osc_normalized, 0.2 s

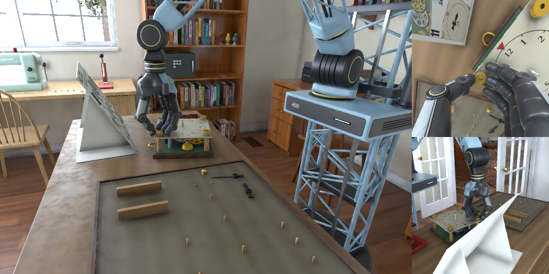R 692 -109 102, 0 0 -100, -98 -20 0, 20, tips 0 -21 176, 30 17 177, 0 22 178, -30 17 178. Base. Camera 912 663 396, -42 -83 -38, -89 45 2

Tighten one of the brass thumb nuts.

[0.000, 0.002, -0.001, -0.001, -0.005, -0.010, 0.72, 0.000, -0.019, 0.003, 0.000, 0.007, -0.005, 0.000, 0.024, 0.004, 0.000, 0.012, 0.000, 0.000, 0.000, 0.000]
